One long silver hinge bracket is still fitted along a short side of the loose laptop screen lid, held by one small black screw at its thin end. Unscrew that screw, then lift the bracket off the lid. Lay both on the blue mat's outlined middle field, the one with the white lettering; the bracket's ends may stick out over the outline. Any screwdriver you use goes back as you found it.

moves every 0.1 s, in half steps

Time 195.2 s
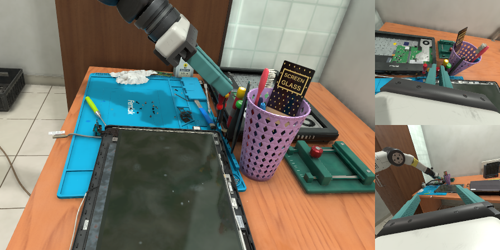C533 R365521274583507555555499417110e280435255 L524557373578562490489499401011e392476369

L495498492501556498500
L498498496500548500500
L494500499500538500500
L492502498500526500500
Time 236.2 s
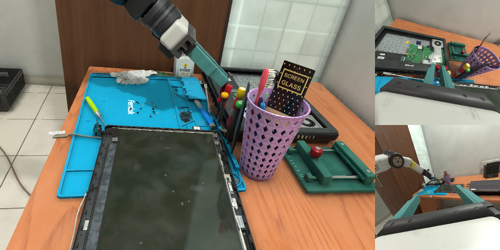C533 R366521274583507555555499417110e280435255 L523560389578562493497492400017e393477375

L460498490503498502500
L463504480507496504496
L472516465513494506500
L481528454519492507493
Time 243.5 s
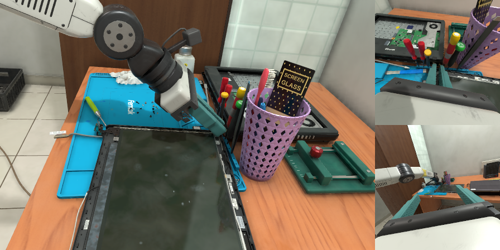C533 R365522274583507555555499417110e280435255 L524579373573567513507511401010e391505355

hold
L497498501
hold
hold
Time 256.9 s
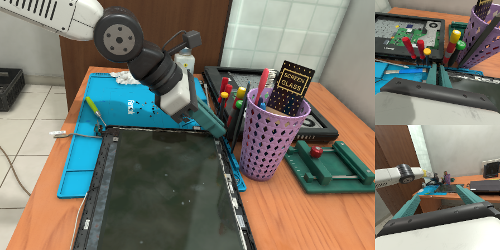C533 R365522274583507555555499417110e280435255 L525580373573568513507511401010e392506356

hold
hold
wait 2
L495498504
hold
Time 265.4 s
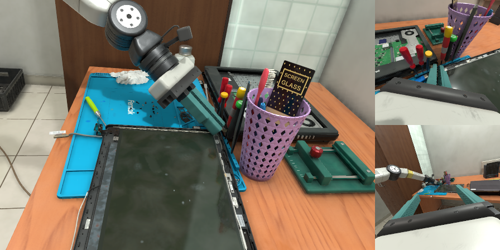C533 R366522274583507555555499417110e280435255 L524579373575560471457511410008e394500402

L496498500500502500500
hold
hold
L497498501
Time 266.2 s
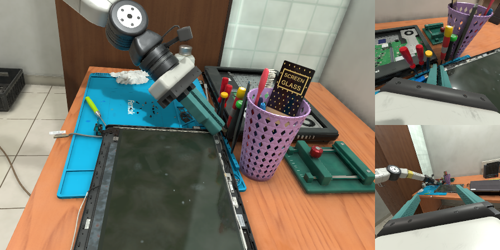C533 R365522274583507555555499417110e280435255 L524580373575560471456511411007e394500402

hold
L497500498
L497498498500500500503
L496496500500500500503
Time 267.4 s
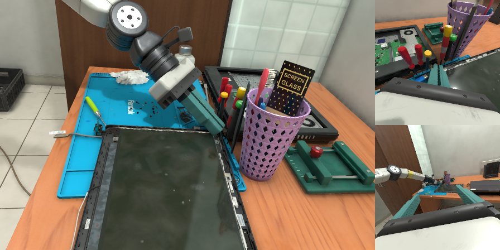C533 R366522274583507555555499417110e280435255 L524580372575560471456511411004e394500402

hold
hold
hold
hold
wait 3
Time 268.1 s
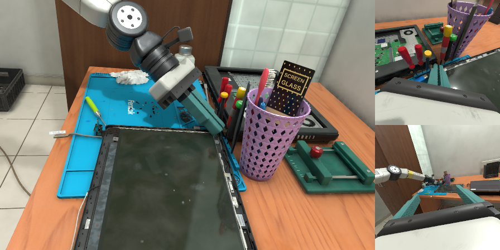C533 R366522274583507555555499417110e280435255 L524580372575560471456511411004e394500402

L497498498
hold
hold
L497496498
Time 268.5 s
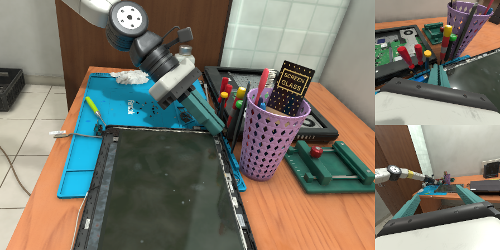C533 R366522274583507555555499417110e280435255 L524580372575560471457511411004e394500402

L497496498500498500500
L497496498500494500500
L497496498501490498500
L496496500499486497500
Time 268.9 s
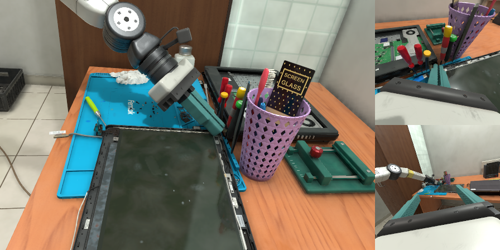C533 R366522274583507555555499417110e280435255 L524580372577559476462512408004e394498400

L496496500498482499500
L497496501500478500500
L497496501500474500500
L496496500498470499500
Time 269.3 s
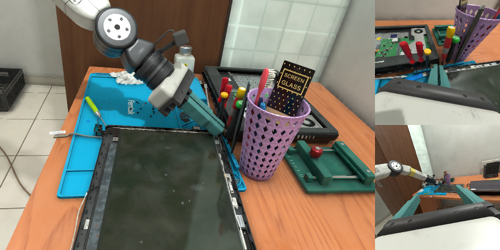C533 R366522274583507555555499417110e280435255 L524580373580559489479511403004e395493392

L495498501500468500500
L496498502500468500500
L496498502500472500500
L495498504500478500500
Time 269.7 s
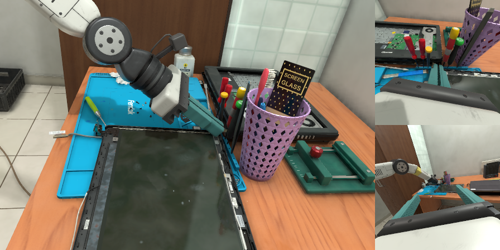C533 R365522274583507555555500417110e280435255 L524580373581559507501511401004e395492370

L494498506500480500500
L496498507499480497500
L498494503499482497500
L499494502501482498500
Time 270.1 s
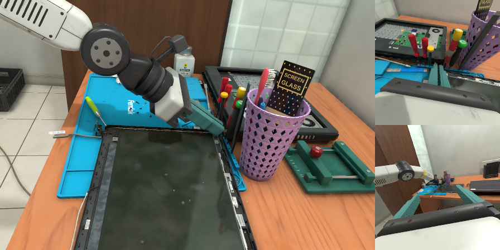C533 R365522274583507555555499417110e280435255 L524580374579558518515511402004e391502352

L498492499501482498500
L497494498501480498500
L496494500501480498500
L496498500501484498500
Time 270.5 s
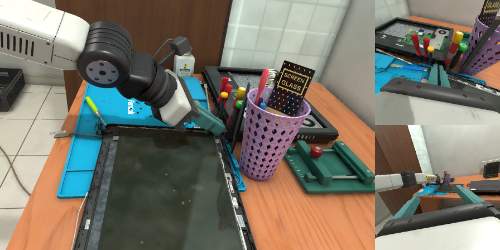C533 R365522274583507555555499417110e280435255 L524579374576558530529511405004e387516347

L496498500499488497500
hold
L496496500
hold
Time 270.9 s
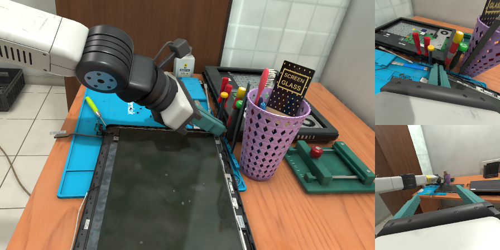C533 R365522274583507555555499417110e280435255 L524579374575557533533511406004e387519348

hold
L496496500
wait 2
L496498500
hold
L496500500
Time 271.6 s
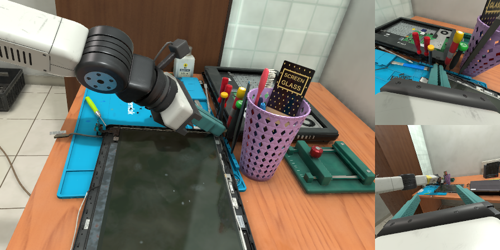C533 R365522274583507555555499417110e280435255 L524580374575557533533511406004e387519348

L496500500500500500505
hold
hold
hold
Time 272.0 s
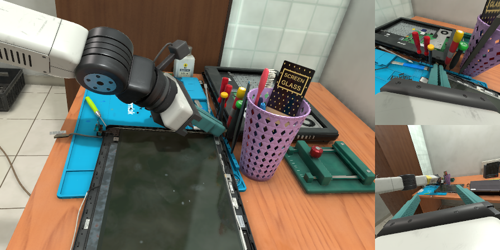C533 R365522274583507555555499417110e280435255 L524580374575557533533511406004e387519349

hold
hold
hold
hold
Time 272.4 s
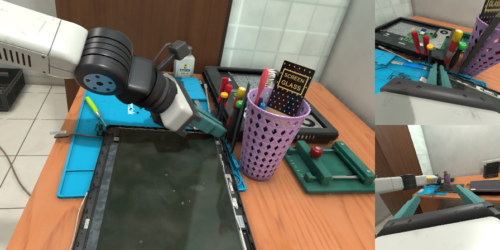C533 R365522274583507555555499417110e280435255 L524580373575557533533511406007e387519348

hold
L495494504
L496492502500502500500
L497492501500510500500
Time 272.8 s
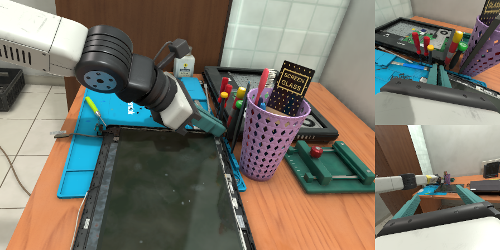C533 R365522274583507555555499417110e280435255 L524579373576557532531511406007e387518348

L497494501500518500500
L497496501500520500500
L496498502500520500500
L495498504499520502500e515450525
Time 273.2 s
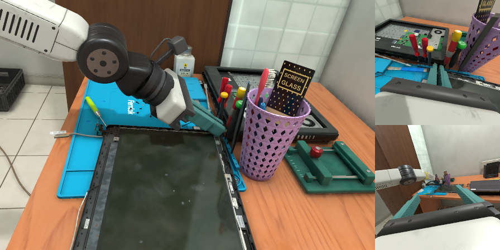C533 R365522274583507555555499417110e280435255 L524579374579557520517511402007e389508348

L496500502499520502500e520446545
L492508505501518503500e524444568
L490512505501516503500
L493502500501516503500
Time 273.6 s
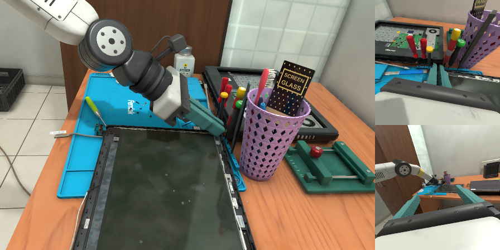C533 R365521274583507555555499417110e280435255 L524580373581558510505511401008e393495362

L495498497501516503500
L495498497500516500500
L496496500500516500500
L497494501500516500500
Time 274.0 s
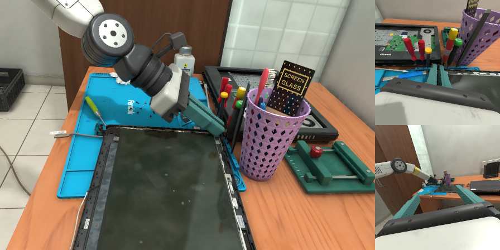C533 R365522274583507555555499417110e280435255 L524579372581558501493512401007e395491377

L497496498499514502500
L497498498499524502500
L495498492500540500500
L497498501500544500500
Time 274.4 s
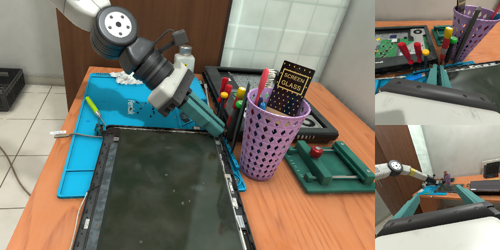C533 R365521275583507555555499417110e280435255 L524579372579559484472512405007e395493392

L497498501499540502500
L496498500499532502500
L496498500498522499500
L496498500498512499500
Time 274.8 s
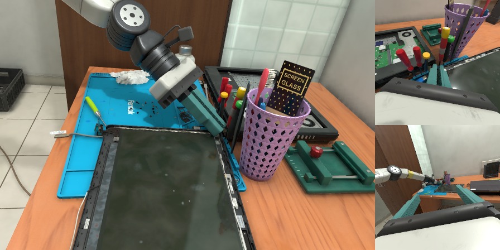C533 R366522274583507555555499417110e280435255 L524579372574559468453511412007e394501401

hold
hold
hold
hold
L497498501
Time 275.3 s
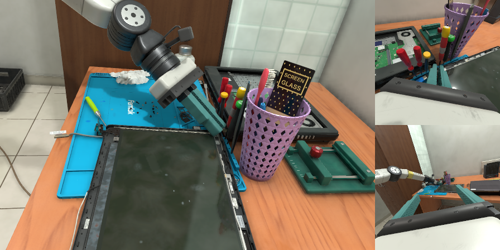C533 R366522275583507555555499417110e280435255 L524579372574559467452511413007e394502402

hold
L496500500
hold
hold
L497498501500500500503
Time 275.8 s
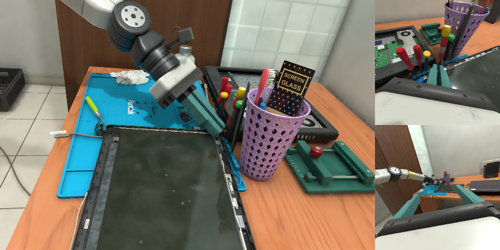C533 R366522274583507555555499417110e280435255 L524580372574559467452511413007e394502402

L497498501500500500503
L497498501500500500503
hold
L496498500500500500496
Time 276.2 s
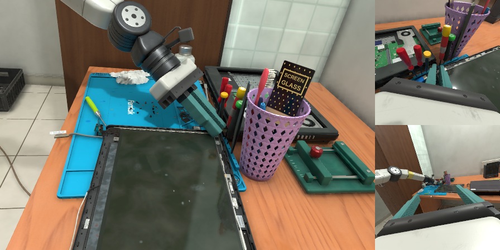C533 R365522274583507555555499417110e280435255 L524580372574559467452511413010e394503402

hold
hold
hold
hold
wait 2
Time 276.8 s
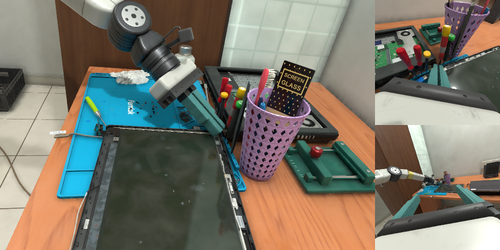C533 R366522274583507555555499417110e280435255 L524580372573559467452511413004e394503402

L497498501501500498500
hold
L497496501500498500500
L497496501500494500500
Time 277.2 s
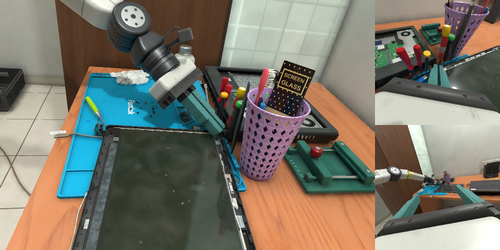C533 R365522274583507555555499417110e280435255 L524580372574559467453511413004e394502402

L497496501500490500500
L497494501500486500500
L497494501500480500500
L497496501500476500500
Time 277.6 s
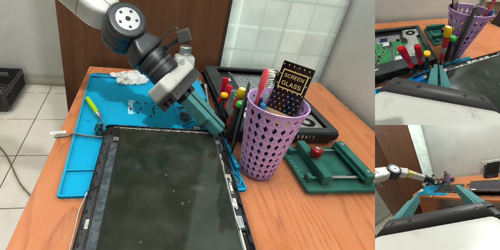C533 R366522274583507555555499417110e280435255 L524580372577559476463511408004e394498400

L497496501501472498500
L496496502498468499500
L496498502498466499500
L495498504500466500500
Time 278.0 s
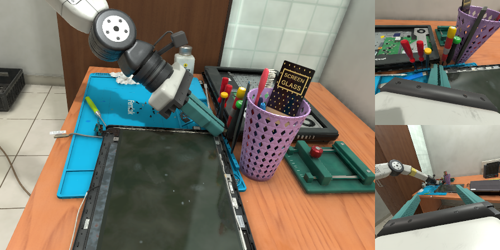C533 R365522274583507555555499417110e280435255 L524580373581558494485511402004e395492386

L495498504500472500500
L496498502500480500500
L492506509502482501500
L494500506500482500500
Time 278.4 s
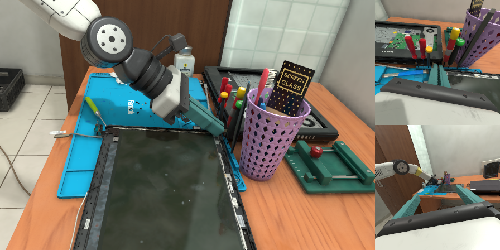C533 R365522274583507555555499417110e280435255 L524580373581558509503511401004e394493366

L494502510500484500500
L495498504501486498500
L496494502501486498500
L496494495501486498500
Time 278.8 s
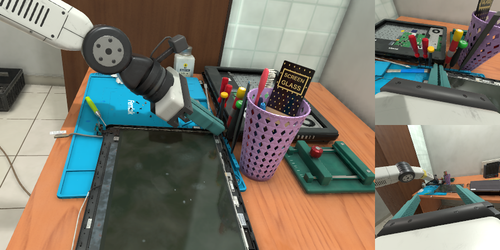C533 R366522274583507555555499417110e280435255 L525580374580558518514511402004e390505350

L495494497501482498500
L494496499501480498500
L494498499501480498500
L496500500500484500500
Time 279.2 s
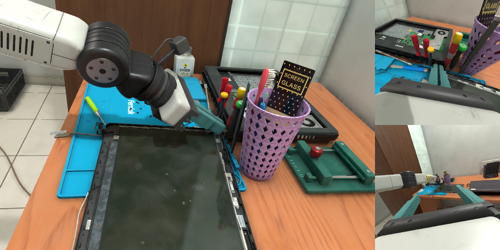C533 R365522274583507555555499417110e280435255 L524579374577557529528511405004e387517347

L495502501500490500500
L495500501
hold
hold
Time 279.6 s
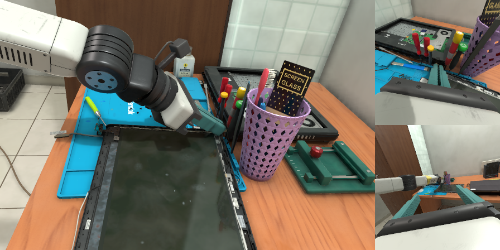C533 R365522274583507555555499417110e280435255 L524579374575557533532512406004e387520349

hold
L496498500497500498500
L495496501492500498500
L495496501489500498500
